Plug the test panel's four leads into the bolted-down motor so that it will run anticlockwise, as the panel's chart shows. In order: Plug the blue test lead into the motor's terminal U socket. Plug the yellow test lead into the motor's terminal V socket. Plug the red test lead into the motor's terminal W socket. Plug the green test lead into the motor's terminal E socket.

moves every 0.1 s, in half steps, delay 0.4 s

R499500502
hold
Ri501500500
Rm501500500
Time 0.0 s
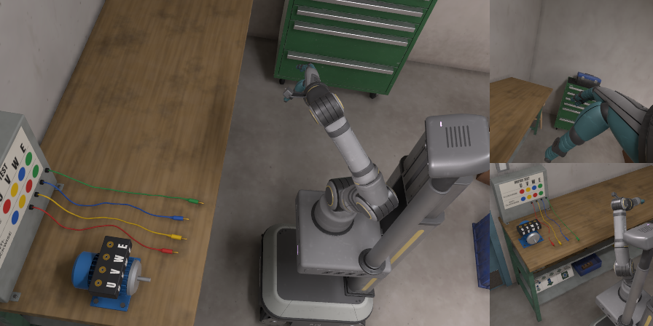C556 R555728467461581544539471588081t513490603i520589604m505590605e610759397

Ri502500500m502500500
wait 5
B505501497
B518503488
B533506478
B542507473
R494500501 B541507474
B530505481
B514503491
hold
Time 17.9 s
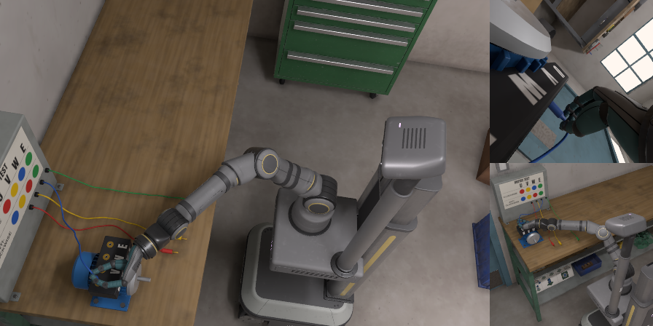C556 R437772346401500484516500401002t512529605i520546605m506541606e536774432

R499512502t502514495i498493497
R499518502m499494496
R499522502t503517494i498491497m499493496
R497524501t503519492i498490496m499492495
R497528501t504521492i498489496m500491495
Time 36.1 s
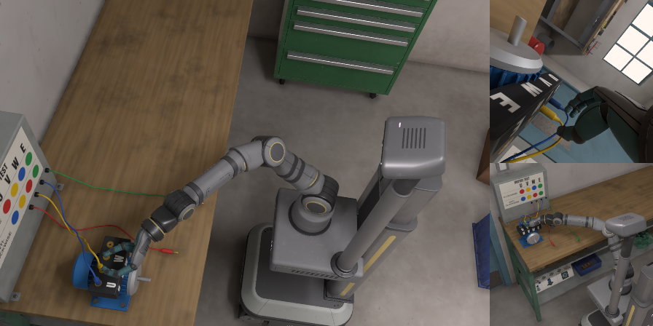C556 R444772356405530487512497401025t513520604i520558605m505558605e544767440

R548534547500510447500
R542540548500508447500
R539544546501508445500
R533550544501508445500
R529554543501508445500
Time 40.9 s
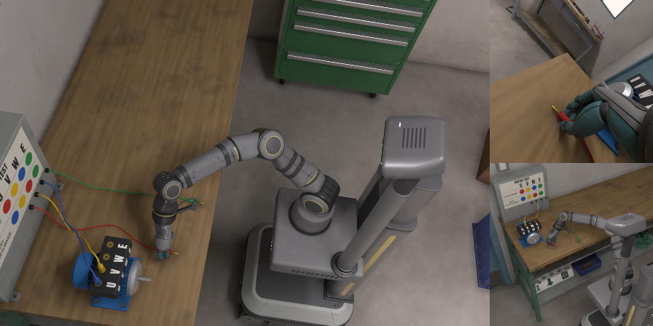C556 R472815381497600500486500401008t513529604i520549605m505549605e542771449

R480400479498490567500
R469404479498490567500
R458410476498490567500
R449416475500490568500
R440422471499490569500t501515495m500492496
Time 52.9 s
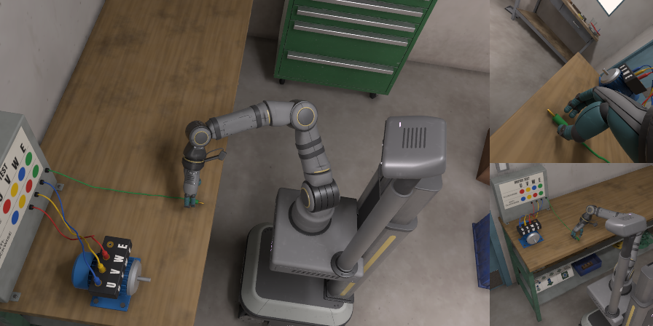C556 R489814422500600499477500403023t513522604i520557605m506557605e566768473

Rt500502500i500497500m500497500
Rt500504500i500495500m500495500
hold
Rt500504500i500495500m500495500
Rt500503500i500495500m500495500
Rt500503500i500495500m500495500
Rt500503500i500494500m500495500
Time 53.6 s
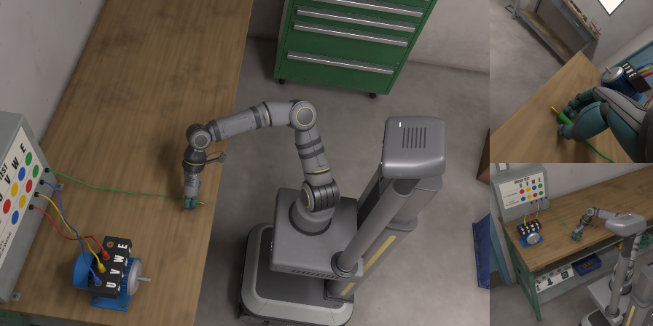C556 R489816422500600499477500403018t513524604i520554605m506554605e566768473

Rt500499500m500500499
Rt500506498i499497498m500497498
Rt501513496i498495497m499495497
Rt502519494i498494497m499492497
Rt502517494
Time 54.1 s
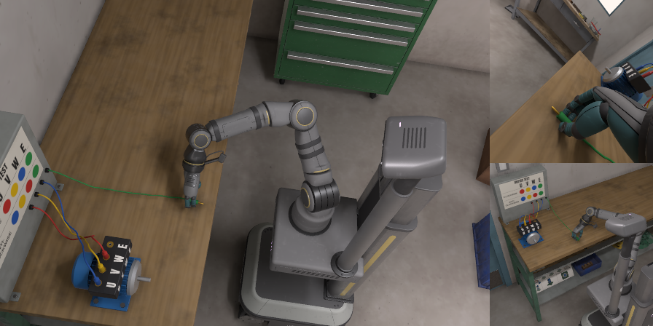C556 R489816422500600499477499403010t513526605i521549606m506549606e566768473

R498498499i499492497
R498484499500500507500
R498464496500498517500
R492438487501494534500i498492497
R482420476502490547500
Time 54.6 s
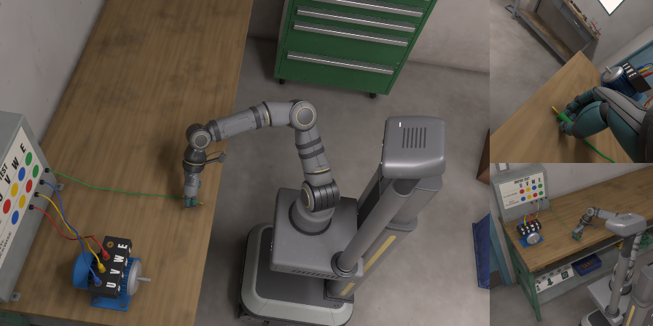C556 R489816422500600500477500403008t513528604i520549605m505548605e566768473

R466406458501490559500
R452402443502488564500
R441406431502488569500
R433414424502488569500
R428422417500488568500
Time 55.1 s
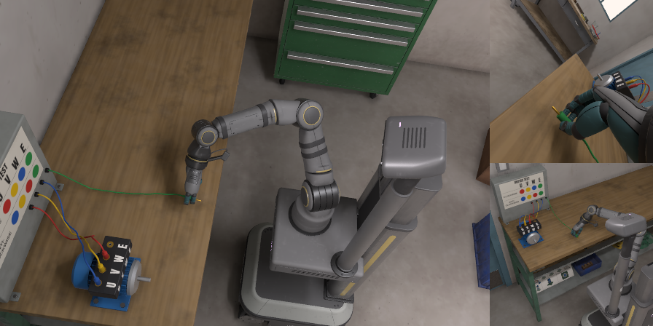C556 R486804419478597500482496402008t513528604i520548605m505548605e572765472

R423430414500488568500
R420438412500488568500
R416446410502488569500
R413452407502488569500
R411458406502488569500
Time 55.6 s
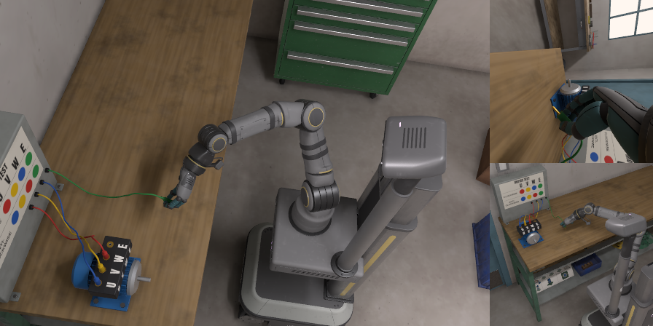C556 R470783402432573497495491401008t513528604i520548605m505548605e568763467

R417470415501488566500
R428484425502490562500
R447502447500492550500
R467514466501494537500
R485518487500496522500
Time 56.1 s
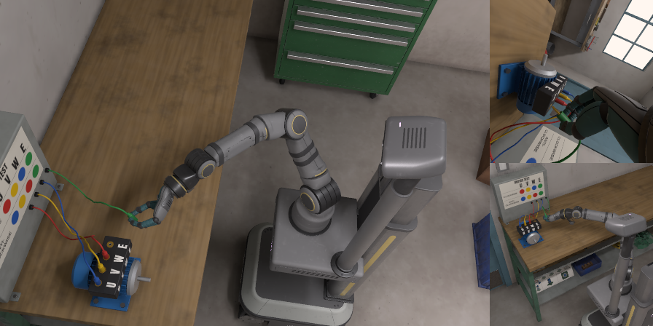C556 R450770381405529489509493401008t513528604i520548605m505548605e551767458

R494514494
R498510499
R499508502
hold
hold
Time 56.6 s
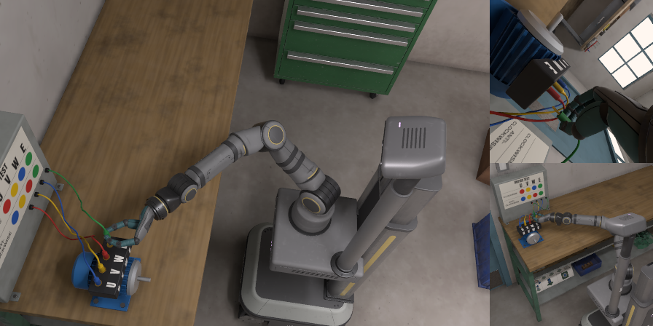C556 R441770371401498484516497401008t513528604i520548605m505548605e542776456

hold
R502500501
R502504501502500501500
R501508503503500502500
R499512502505500503500
R499514502505500503500
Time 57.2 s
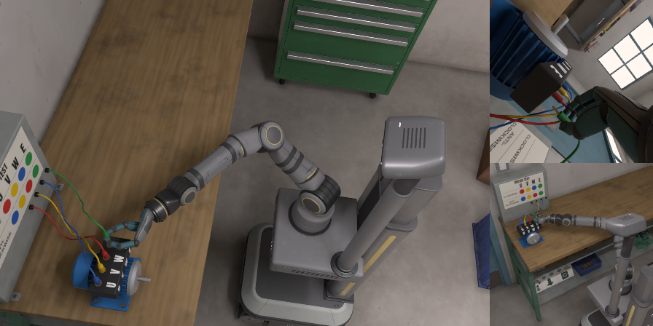C556 R441771371401498484516497401008t513528604i520548605m505548605e541776457

R500514500
R500514500
R499512502
R501510503
R501508503t501515495m500492496
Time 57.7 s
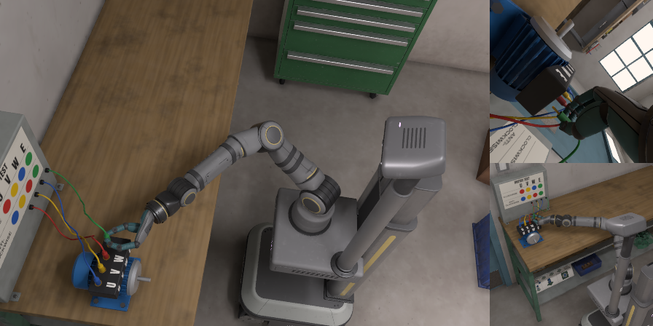C556 R441774371401496484516501401008t513528604i520548605m505548605e541776457

R502506501
R500506500
R500504500
R499504502
R499504502
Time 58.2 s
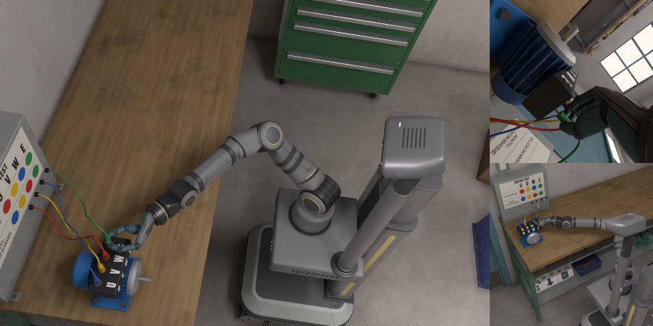C556 R441776371401496484516501401008t513528604i520548605m506548605e541777457

R499506502
R499508502
R499510502
R499512502
R499512502
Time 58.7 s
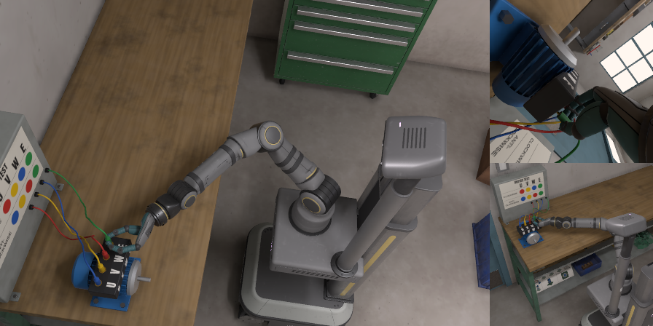C556 R441777371401496484516501401008t512528604i520548605m506548605e541777457

hold
hold
R499504502500500500500
hold
hold
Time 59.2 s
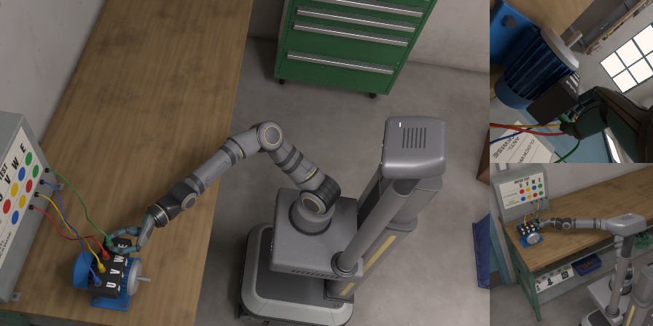C556 R441779371401496484516501401008t512528604i520548605m506548605e541777457

R499500502t501508498i499497499m499496498
R499496502t501500500i500499500m500499500
R498484503501500498500t500499500i500501500m500501500
R496472502501500496500t500499500i500502500m500502500
R496462502500500493500t499499500i500503500m500503500
R494462501500500493500t499498500i500503500m500503500
R496474502t499496500i500504500m500504500
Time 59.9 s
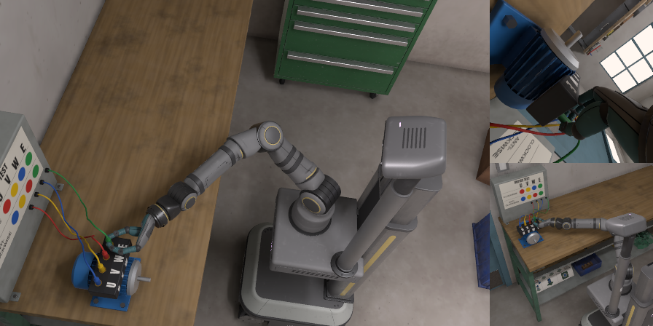C556 R440778371401496484516501401011t513526605i520549605m506549605e541777457

Rt500498500m500504500
Ri500503500
hold
Rm499501500
Rt501504500i500497500m499497500
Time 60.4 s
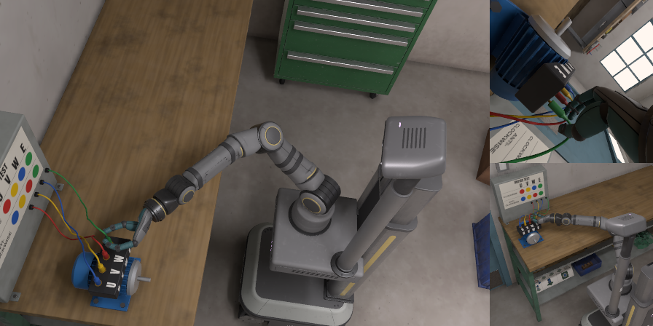C556 R440772372401500484516500401019t512523604i520554605m506554605e541776456

Rt501506500i500495500m499495500
R501498498i500495500m500495500
Rt500505500i500495500m500495500
Rt500504500i500495500m500495500
Rt500504500i500495500m500495500
Rt500505500i500494500m500494500
Rt500505500i500494500m500494500
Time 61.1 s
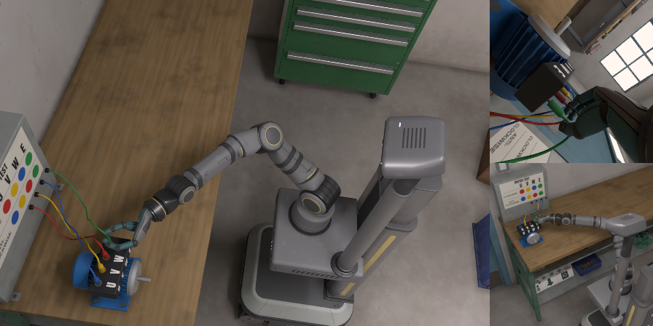C556 R440772371401500484516500401010t513528604i520551605m505551605e541776456

Rt500500499i499499500m500494500
Rt500500499i499500499m500493499
R499500502t500509497i498494498m500496497
Rt501520493i498489496m499494495
Rt503528489i497486495m498491493
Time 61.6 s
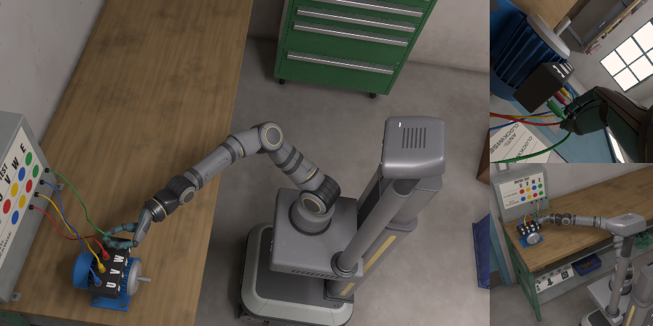C556 R440772371401500484516500401001t513531605i521546606m505544606e541776456

Rt503528488i496486494m498489493
hold
R501506503
R499512502
R499518502
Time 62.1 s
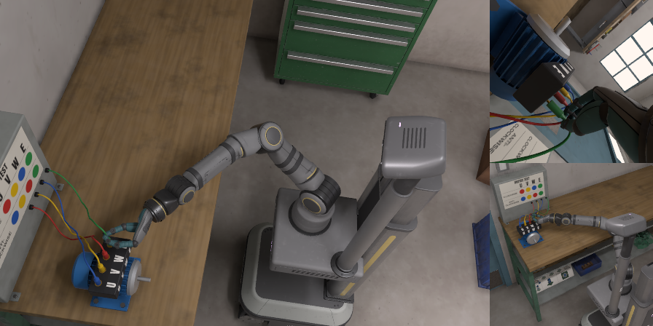C556 R440772371401500484516500401000t512533604i522544606m507542605e541776456

R497522501
R497526501
R497530501
R497528501
R497532501
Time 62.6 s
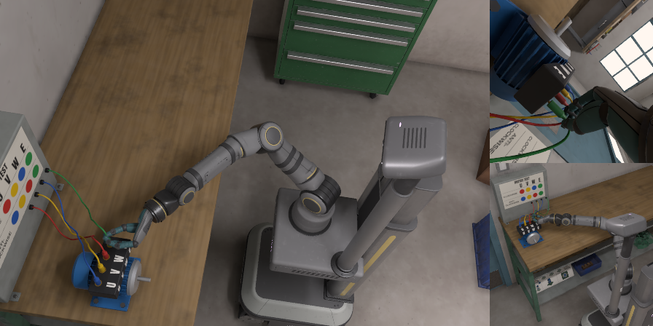C556 R440773371401499484516500401000t512533605i521544606m507542605e541776456

hold
hold
hold
hold
hold
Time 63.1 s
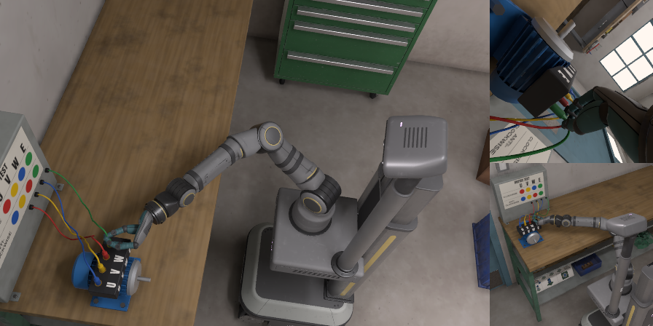C556 R440774371401497484516499401000t511532605i521544606m506541605e540777456

hold
R497512501t504524489i496489495m498493495
R497496501503500492500t503508496i499501499m499504499
R497488501503500488500t502489499i502515500m500519501
R500484500505500482500t501481500i501518500m500520501
R514482500504500476500t501478500i500519499m500522501
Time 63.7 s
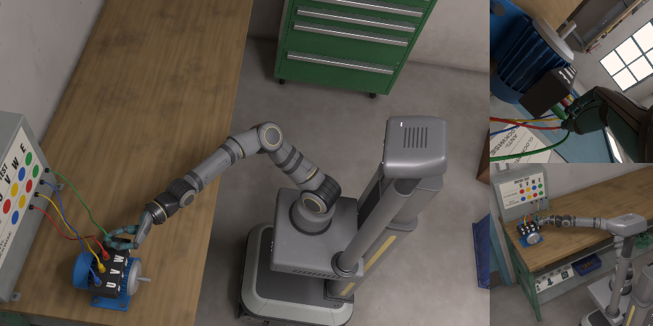C556 R440775371401498484516500401000t511532605i520544606m506541605e540777456

R532478507505500472500t500486500i499512499m499512500
R553472511505500465500t500495500m499506500
R572464515507500457500i500502500m500501500
R589452514508500450500
R600444517509500448500t500501500
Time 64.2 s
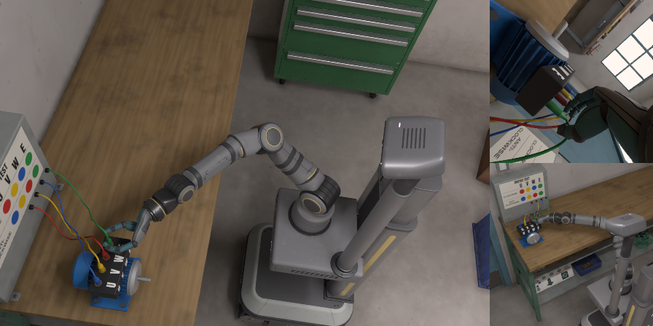C556 R441772371402511484516500401035t513515604i520562605m506563605e543773454

R598448516507500447500
R589460514508500450500
R564482512506500458500
R540500508504500469500
R518508505502500482500
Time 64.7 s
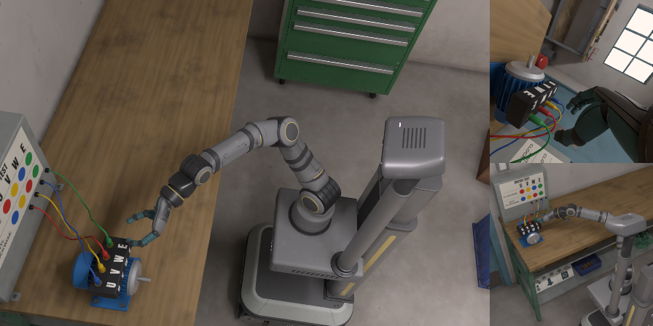C556 R459764374412545486516500401040t513513605i520566605m506566605e554763453

hold
hold
hold
hold
hold
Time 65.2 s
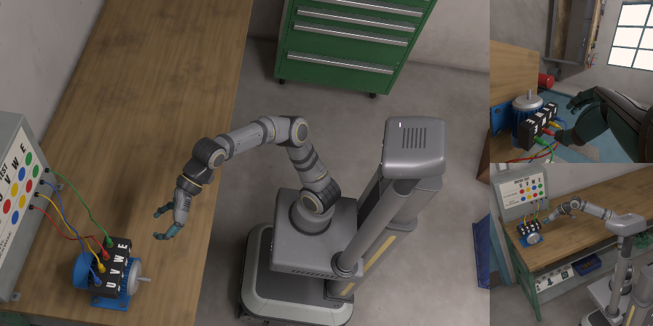C556 R471762376426567488516500401040t513513604i520566605m506566605e556760451

hold
R497500501
hold
R499500502
hold
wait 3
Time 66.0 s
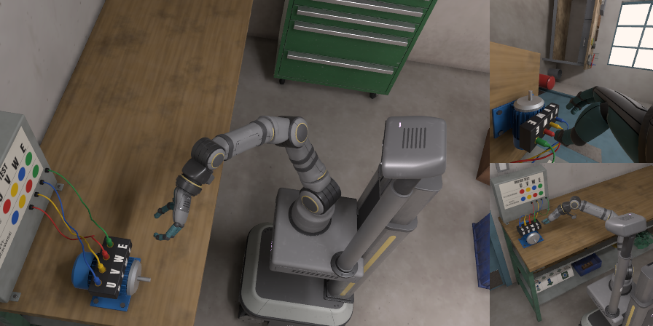C556 R471762376427567488516500401040t513513604i520566605m506566605e556760451

hold
hold
hold
hold
hold
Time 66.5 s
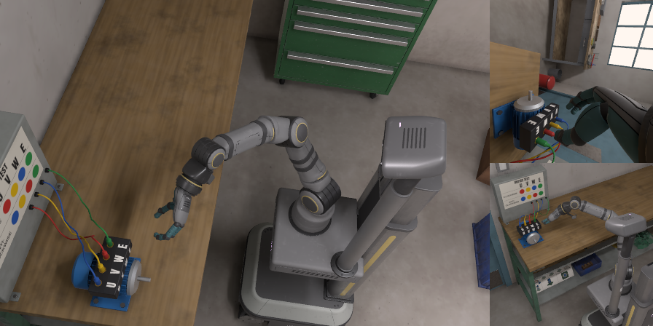C556 R471762376427567488516500401040t513513604i520566605m506566605e556760451

hold
hold
hold
hold
hold
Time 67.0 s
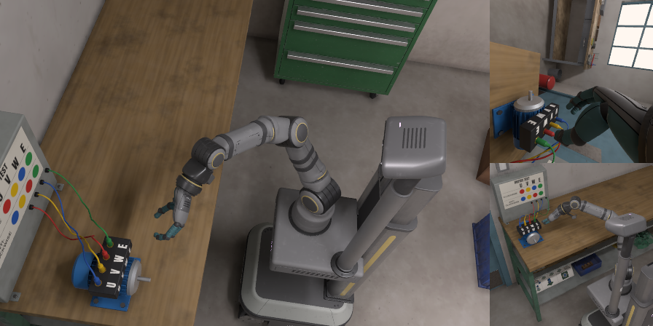C556 R471762376427567488516500401040t513513604i520566605m506566605e556760451

done
